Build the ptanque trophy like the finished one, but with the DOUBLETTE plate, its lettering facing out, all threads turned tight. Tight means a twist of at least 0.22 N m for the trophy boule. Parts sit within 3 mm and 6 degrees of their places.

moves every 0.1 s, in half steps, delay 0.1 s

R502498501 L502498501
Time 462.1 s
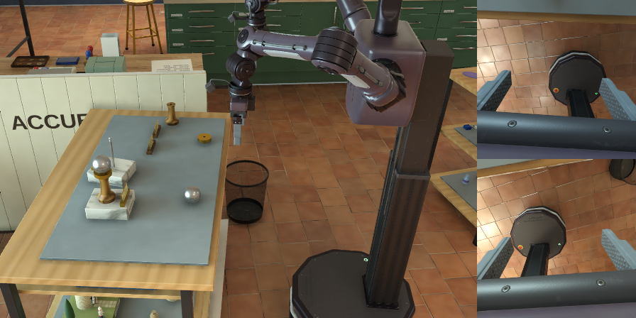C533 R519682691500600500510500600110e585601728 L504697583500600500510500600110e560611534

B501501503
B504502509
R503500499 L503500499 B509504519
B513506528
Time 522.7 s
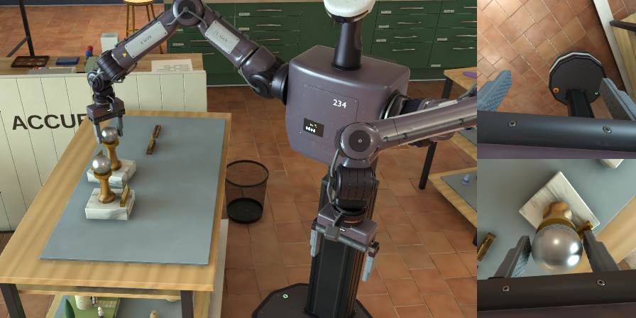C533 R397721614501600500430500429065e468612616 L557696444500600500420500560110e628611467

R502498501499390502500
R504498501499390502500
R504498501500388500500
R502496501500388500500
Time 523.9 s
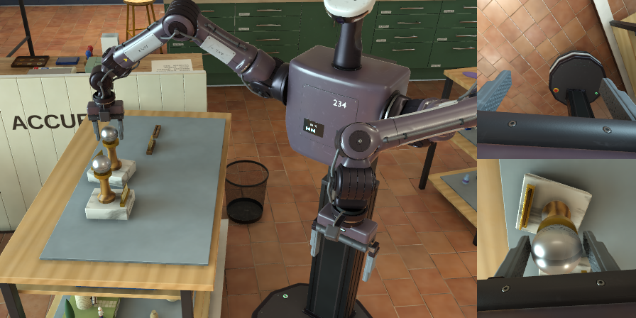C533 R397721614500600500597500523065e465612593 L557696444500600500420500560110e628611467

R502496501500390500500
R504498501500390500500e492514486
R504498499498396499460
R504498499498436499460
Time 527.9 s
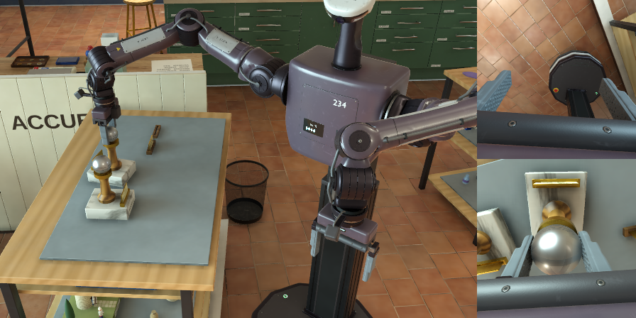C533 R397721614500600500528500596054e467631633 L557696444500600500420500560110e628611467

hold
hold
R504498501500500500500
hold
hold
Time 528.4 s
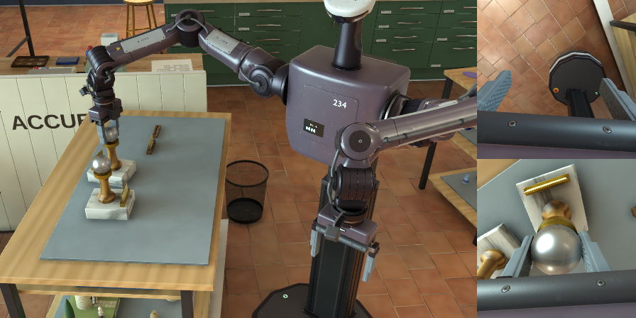C533 R397721614500600500545500589054e467632633 L557696444500600500420500560110e628611467

R504498501500500500511
hold
hold
hold
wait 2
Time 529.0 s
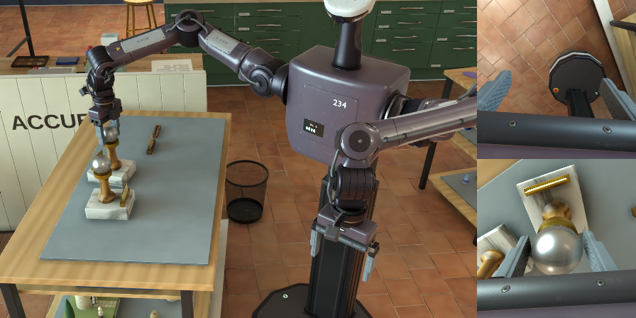C533 R396721614500600500545500589065e466632633 L557696444500600500420500560110e627611467

R506496500499492502500
R506496500499452502500
R506496502502410501500
R506498502502392501500
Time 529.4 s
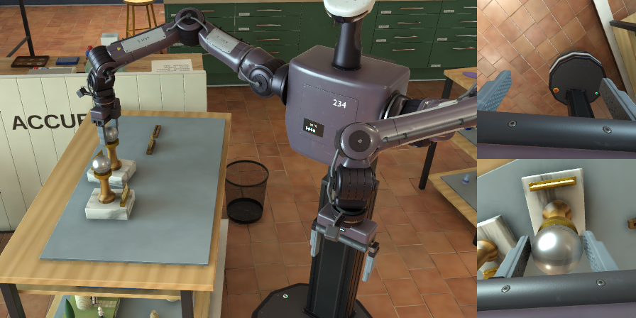C533 R397721614500600500520500598065e467630633 L557696444500600500420500560110e628611467

R504498499500390500500e499468474
R504498501500390500500
R504498501500388500500
R504498501500388500500
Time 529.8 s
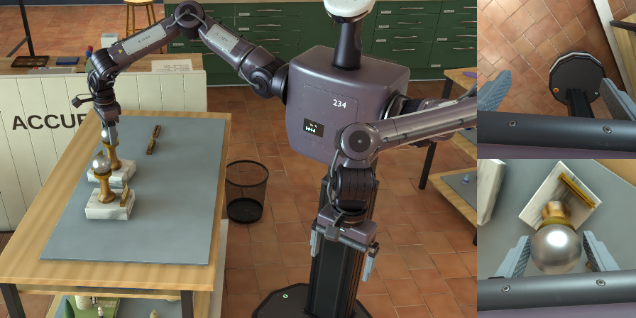C533 R397721614500600500440500580065e467623628 L557696444500600500420500559110e628611467

R504496501499388502500e501470468
R504496499499390502500
R504496501500390500500
R502498501500390500500
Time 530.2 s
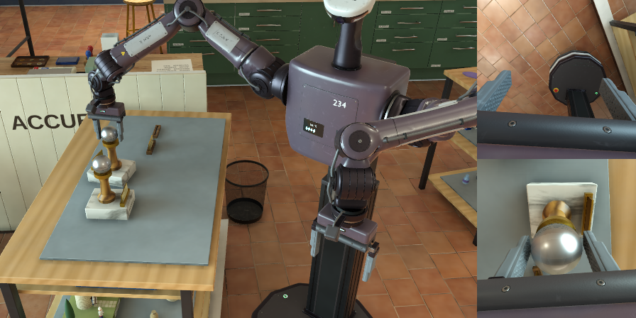C533 R397721614500600500400500507065e468617622 L557696444500600500420500560110e628611467

R502498501500388500500
R504498501499388502500e499480461
R504498501499390502500
R504496499500390500500
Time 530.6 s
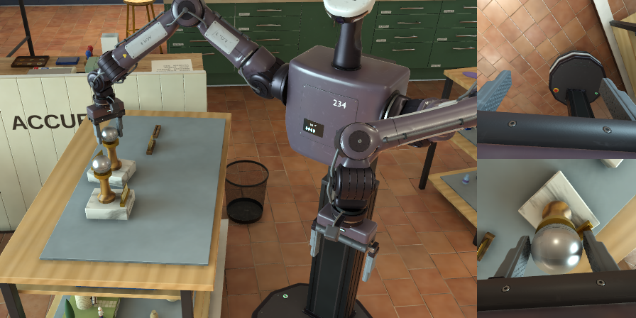C533 R397722614500600500430500428065e468612615 L557696444500600500420500560110e628611467

R504496499500390500500
R502498501499390502500
R502498501500388500500
R502498501500390500500
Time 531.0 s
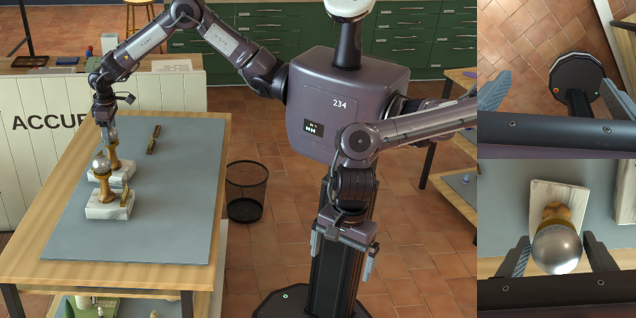C533 R397721614500600500508500400065e468610607 L557696444500600500420500560110e628611467

R502498501498390499500
R504496501500388500500
R504496501499390502500e490510458
R503498499497390501500
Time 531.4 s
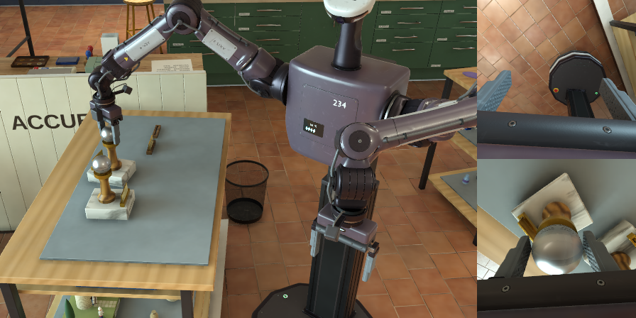C533 R397721614500600500581500441065e466610599 L557696444500600500420500560110e628611467

R503498499500390500500
R504498501500390500500
R504498501500390500500
R502498501500388500500
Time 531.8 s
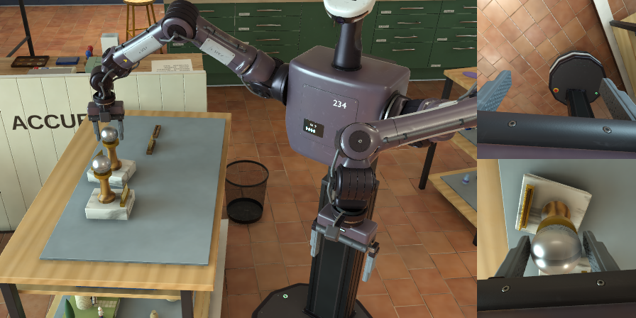C533 R397721614500600500597500522065e464613591 L557696444500600500420500560110e628611467

R504498501500388500500e492514486
R504498499498390499500e495508496
R504496501498398499460
R504498501500436500460
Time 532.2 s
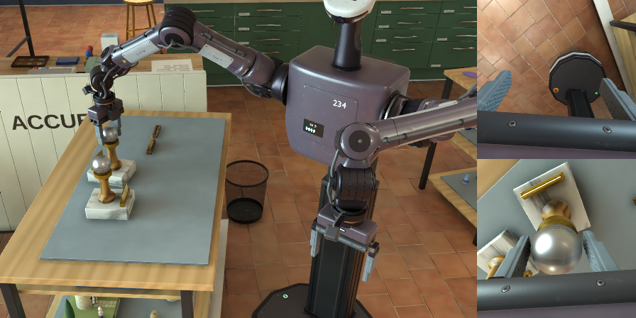C533 R397721614500600500547500588065e463616587 L557696444500600500420500560110e628611467

R503498499500478500460
hold
R504498501499500502460
R504498501499502502490
